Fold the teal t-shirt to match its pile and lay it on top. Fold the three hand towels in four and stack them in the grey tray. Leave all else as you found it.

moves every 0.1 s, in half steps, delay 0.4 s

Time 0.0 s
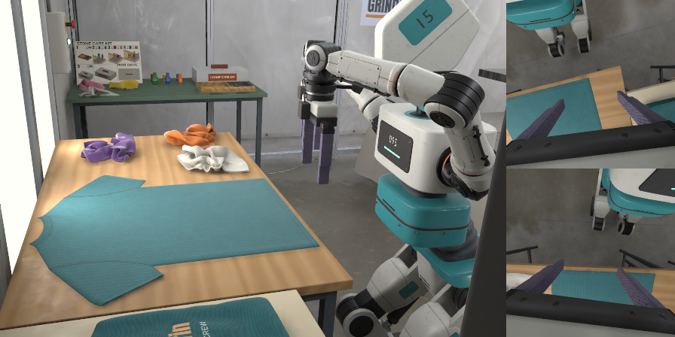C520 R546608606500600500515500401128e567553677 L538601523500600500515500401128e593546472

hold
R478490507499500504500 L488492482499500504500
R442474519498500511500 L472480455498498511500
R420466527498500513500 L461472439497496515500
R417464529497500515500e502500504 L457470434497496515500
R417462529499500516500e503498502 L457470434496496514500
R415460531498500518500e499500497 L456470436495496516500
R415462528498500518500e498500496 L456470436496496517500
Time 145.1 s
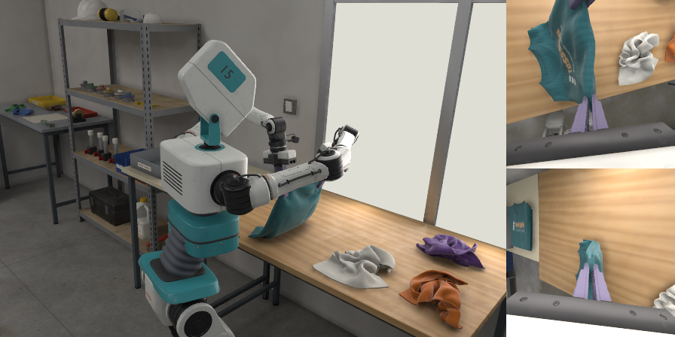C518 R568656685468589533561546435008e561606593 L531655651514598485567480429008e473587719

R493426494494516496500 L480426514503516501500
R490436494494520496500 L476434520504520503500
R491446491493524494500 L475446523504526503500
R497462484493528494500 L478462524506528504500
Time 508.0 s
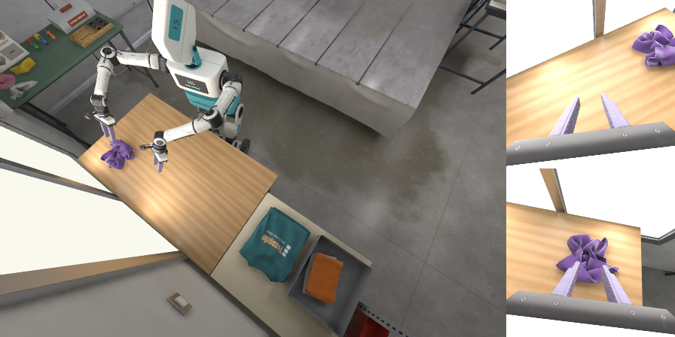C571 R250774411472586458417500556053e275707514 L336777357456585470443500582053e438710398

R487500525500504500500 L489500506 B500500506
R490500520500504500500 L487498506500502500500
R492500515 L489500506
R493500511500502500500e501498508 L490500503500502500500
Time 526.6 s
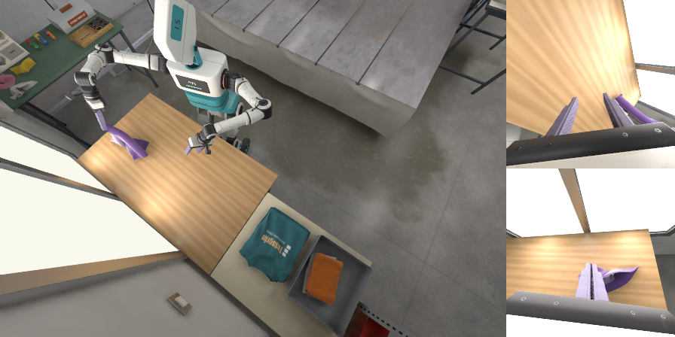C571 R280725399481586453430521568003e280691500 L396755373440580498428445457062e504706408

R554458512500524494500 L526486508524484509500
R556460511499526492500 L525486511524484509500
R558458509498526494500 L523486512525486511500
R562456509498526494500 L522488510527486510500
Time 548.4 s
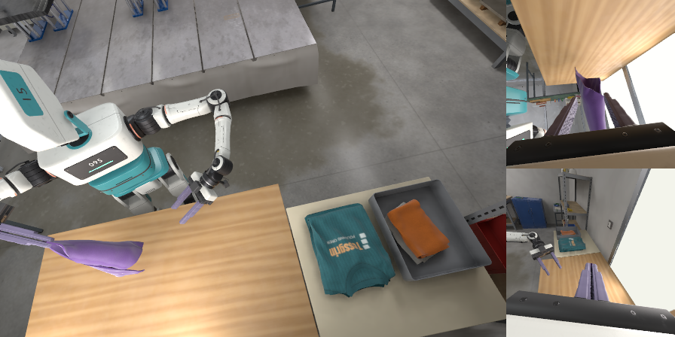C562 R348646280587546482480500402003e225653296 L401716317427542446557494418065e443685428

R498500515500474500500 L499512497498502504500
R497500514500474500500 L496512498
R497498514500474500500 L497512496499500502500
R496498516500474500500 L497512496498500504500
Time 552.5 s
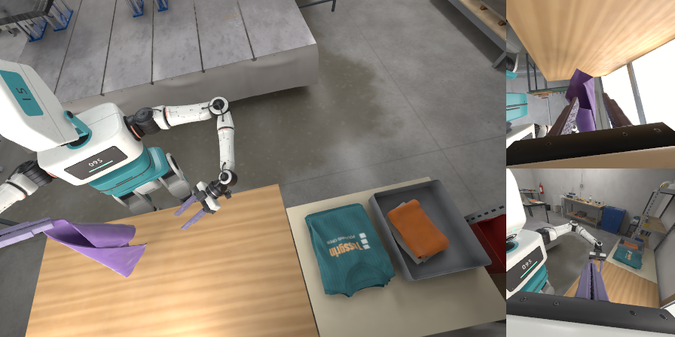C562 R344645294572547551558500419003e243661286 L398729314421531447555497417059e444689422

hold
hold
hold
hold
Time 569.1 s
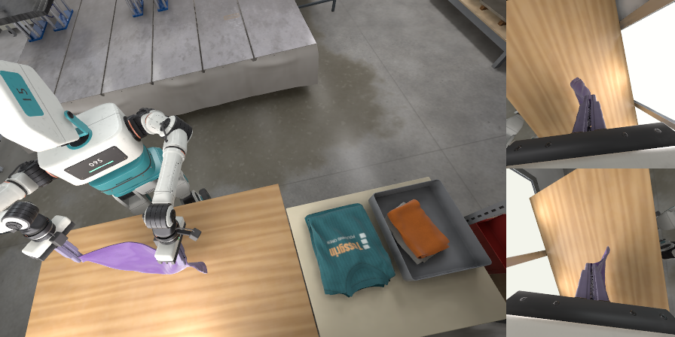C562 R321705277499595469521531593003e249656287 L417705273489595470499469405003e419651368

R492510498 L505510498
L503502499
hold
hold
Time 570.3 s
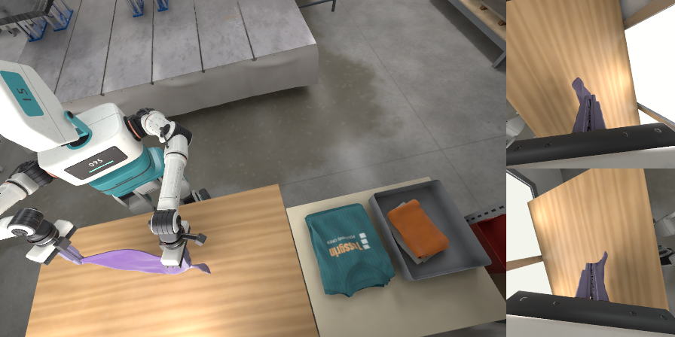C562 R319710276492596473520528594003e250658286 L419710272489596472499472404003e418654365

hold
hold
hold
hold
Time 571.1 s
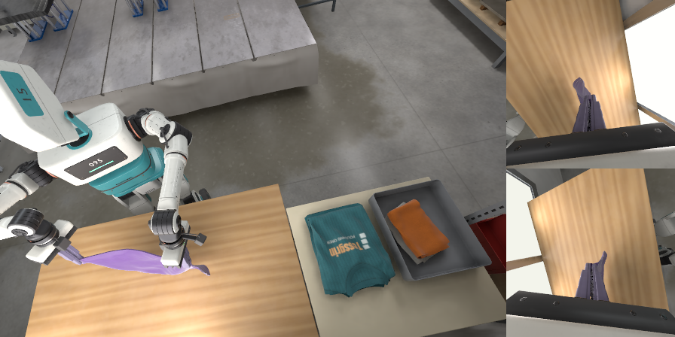C562 R319710276492596473520528594003e250657286 L419710272489596472499472404003e418654365

hold
hold
hold
hold
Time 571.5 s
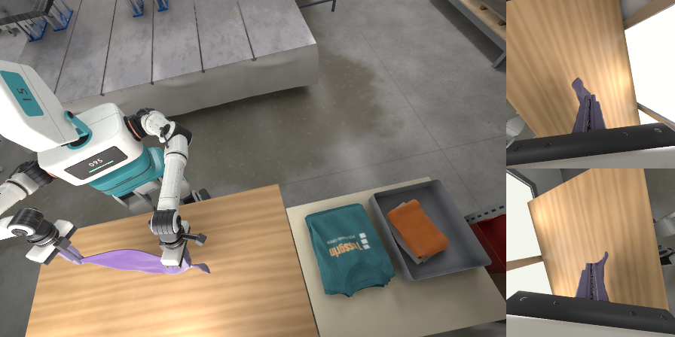C562 R319710276492596473520528594003e250657286 L419710272489596472499472404003e418654365

hold
hold
hold
hold
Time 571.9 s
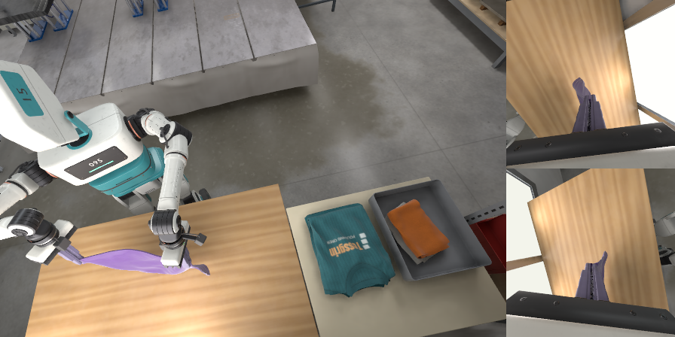C562 R319710276492596473520528594003e250657286 L419710272489596472499472404003e418654365

hold
hold
hold
R499504497501498503500 L502504496
R496508495500498504500 L505506496
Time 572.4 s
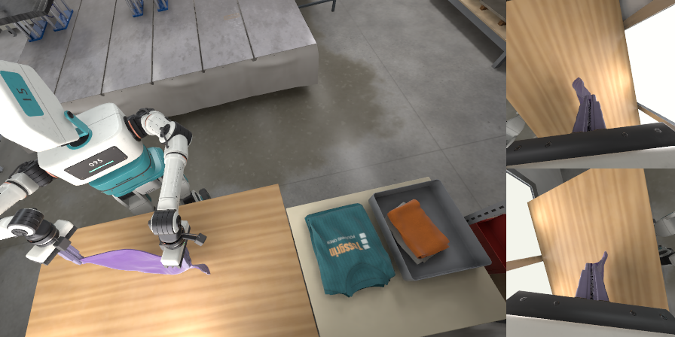C562 R319710276492596473520528594003e250658286 L419710272489596472499472404003e418654365

R494508494500500504500e504494502 L506508494
R494506494500500504500e502488505 L506508494
R496504498
hold
hold
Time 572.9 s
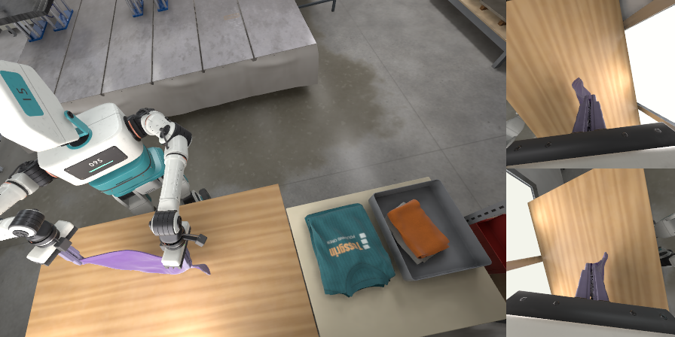C562 R318711275491596473519528594003e250658285 L420710271489596472499472404003e418655364

L500500500
hold
hold
hold
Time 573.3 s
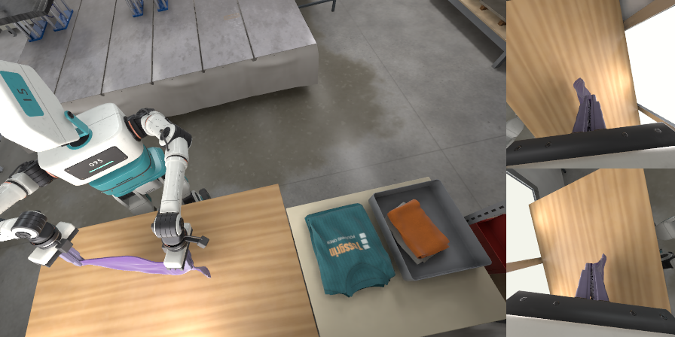C562 R317712275489596473519529594003e250656286 L421711270489596472499472404003e418656363

hold
hold
hold
hold
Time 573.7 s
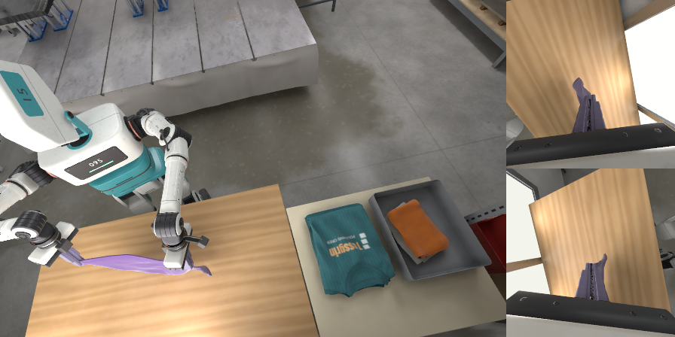C562 R317712275489596473519529594003e250656286 L421711270489596472499472404003e418656363

hold
hold
hold
hold
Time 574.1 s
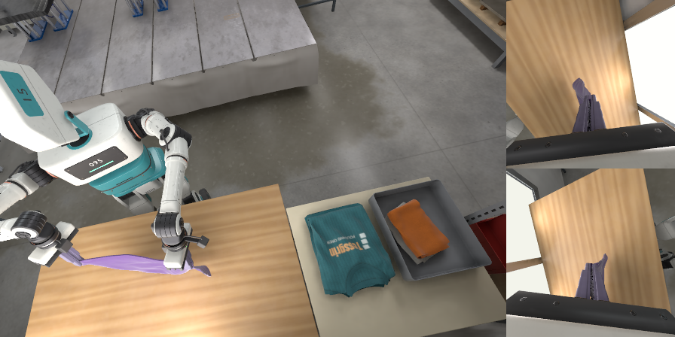C562 R317712275489596473519529594003e250656286 L421711270489596472499472404003e418656363

hold
hold
hold
hold
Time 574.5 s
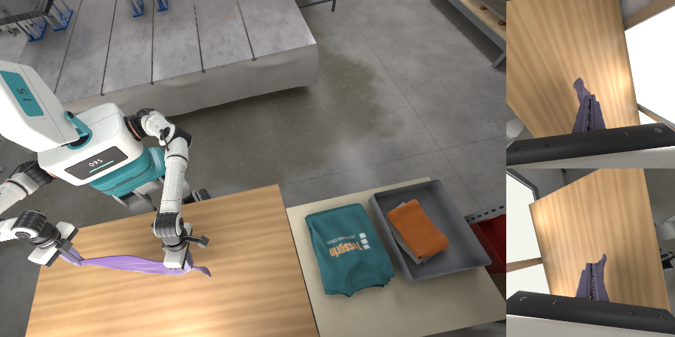C562 R317712275489596473519529594003e250656286 L421711270489596472499472404003e418656363

hold
hold
hold
hold
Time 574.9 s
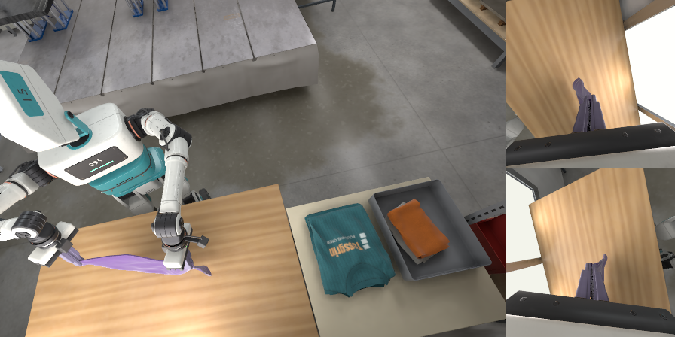C562 R317712275489596473519529594003e250656286 L421711270489596472499472404003e418656363

hold
R500510512 L499510513502502501500
R502520526 L501522528
R502532542502500501500 L504532543
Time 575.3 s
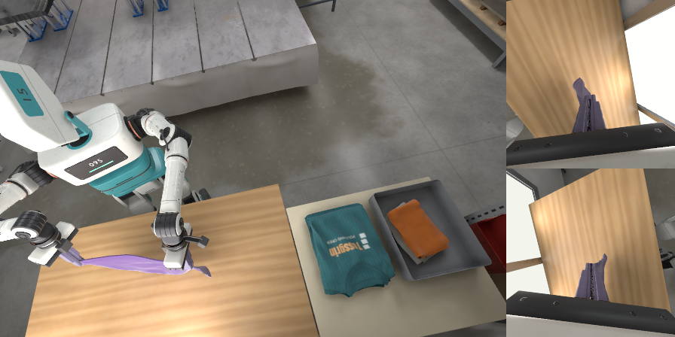C562 R317712275489596473519529594003e250656286 L421711270489596472499472404003e418656363

R504542555 L502542554503500499500e536490552
R503548557504500500500 L501548556
R501550556506500501500 L501548556504502500500
R503550557507500499500 L503548557507502499500
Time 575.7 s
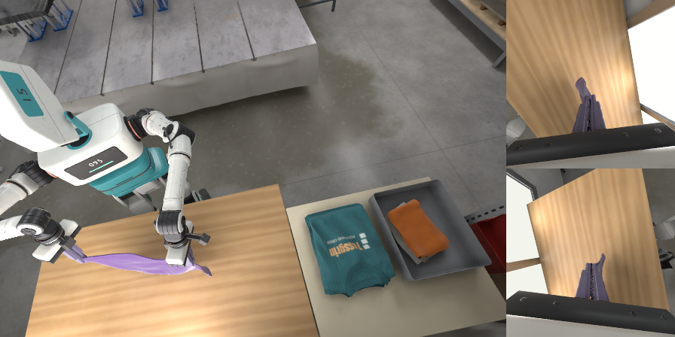C562 R317715278489596473519529594003e251657286 L421715274489596473499473404003e420656366

R503550557507500499500 L505550557509502500500
R503550557510500499500 L502552558509502500500
R503552557512500500500e517514494 L502552558512502500500
R502552558512500500500 L503550557512502500500e520522525
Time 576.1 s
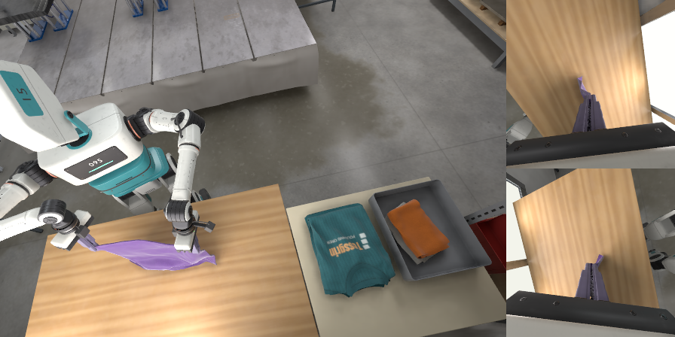C562 R318725291488596475519526595003e254659284 L421725287489596475498475403003e428655377

R502550558512500500500 L503548557512502500500e522528526
R502548558512500500500 L504550559512502500500
R502548558512500500500 L503550561512500500500e518524526
R504548559512502500500 L501548560512500500500e518530526
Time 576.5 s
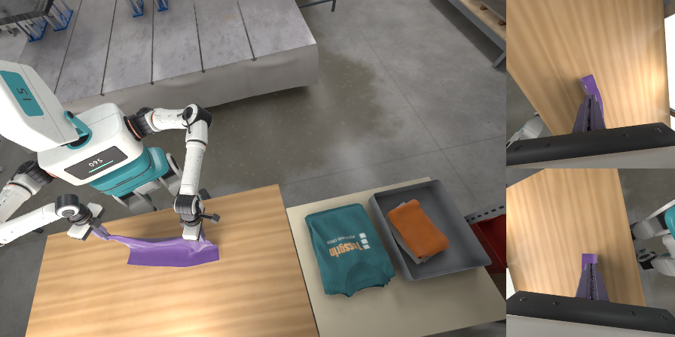C562 R319737303489598482520520596003e258663283 L422736299490598482497482402003e433657385

R503544557513502498500 L503544557512502500500e514526524
R502536547510500499500 L503536548512502500500
R502526533509500500500 L502526533509502500500
R502518508507500499500 L500520509507500499500
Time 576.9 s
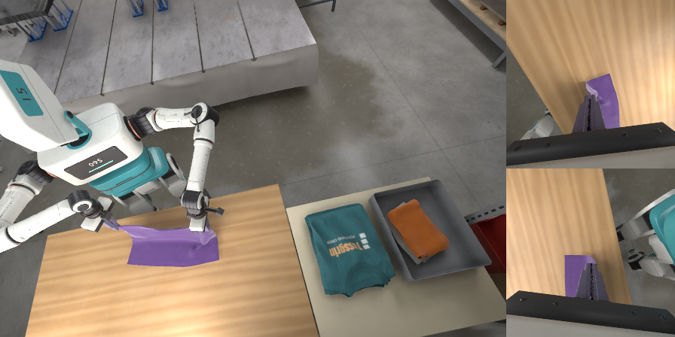C562 R319749318489599491520511597003e266669281 L422749314490599491497491400003e439665393

R500516484505500498500 L499516486
R498520467505502498500 L499518465507500499500
R496526457507502499500 L499524456507502499500
R498530453507500499500 L498530453507502499500
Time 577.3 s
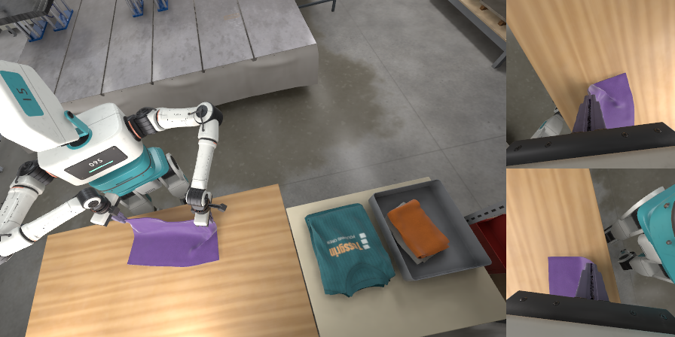C562 R320755325489599497521506598003e270673281 L423755321490599497496496400003e440667395

R497530455508500498500 L497532455507500499500
R499530456508500498500 L497530455507500499500
R499532456509502500500 L499530456508502498500
R498532458509502500500 L498532458510502499500
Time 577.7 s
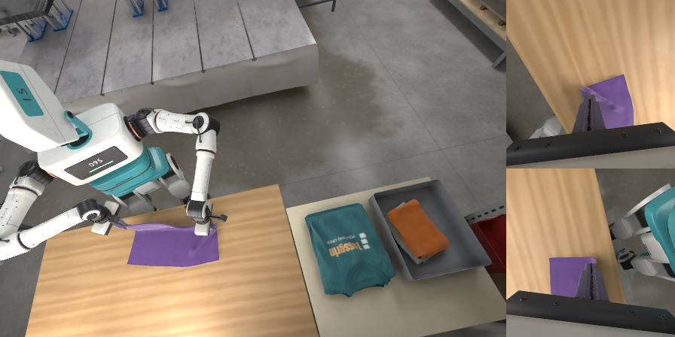C562 R319761316489599502521500598003e262679280 L423760312490599503495502400003e436670382

R498532458510500499500 L498534458510500499500
R497534460510500499500 L498534458510500499500
R496532461510502499500 L499534461510502499500
R497526469507502499500 L500528468507502499500
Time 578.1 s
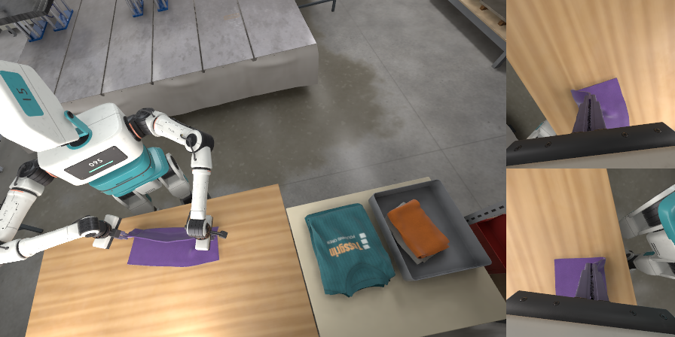C562 R319768307490599509522493597003e256684279 L422767303490599510495509401003e429676367

R499520477505500498500 L501518478505500498500
R501510489503500499500 L501508489
hold
R500498500
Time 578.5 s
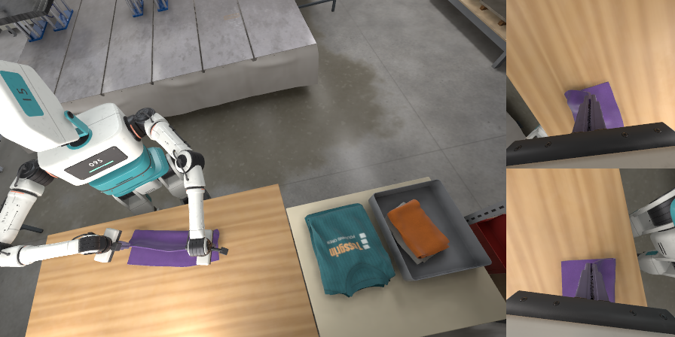C562 R318774299490598516523487596003e253688279 L422774295490598517494516402003e421684357

hold
L500500500
hold
R500500500
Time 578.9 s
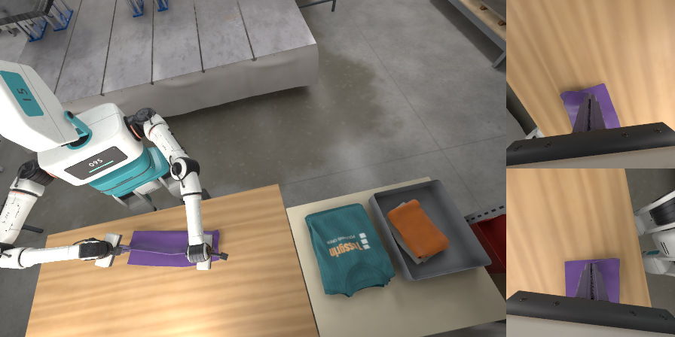C562 R318776297491598517523485596003e252690279 L422776293491598518494517402003e415688352

R500504496 L500502496
R500506488 L500506488
R499510481 L499512481
R499514477 L498516474
R499516477 L500514475
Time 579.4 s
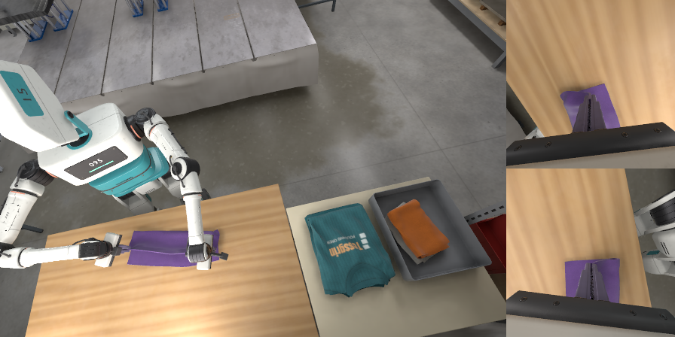C562 R318776296491598517523485596003e252690279 L422776292491598518494517402003e415689351

R499516477 L498512483e421548465
R500510484 Le438536480
Re502494501 L498500499
L501500503e491504500
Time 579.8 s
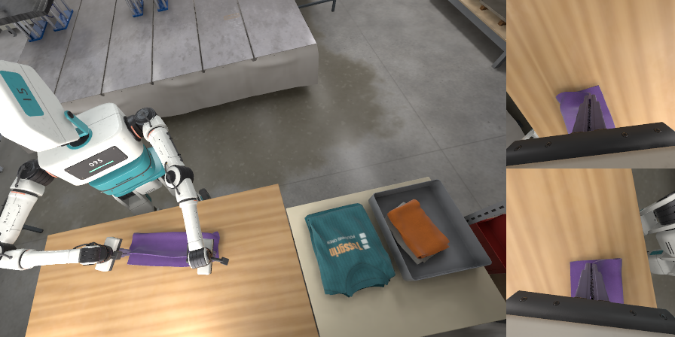C562 R318779292491598518523485596003e253691280 L422779288490598518494518402003e404697345

Le489504499
hold
hold
R500500500
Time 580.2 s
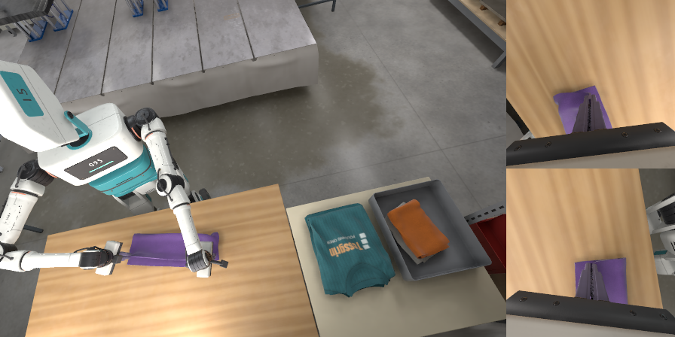C562 R318780290491598517523485596003e253691279 L422779287491598518494517402003e396701342

hold
hold
L500500500
R500494504 L505496498500500500500e538474514
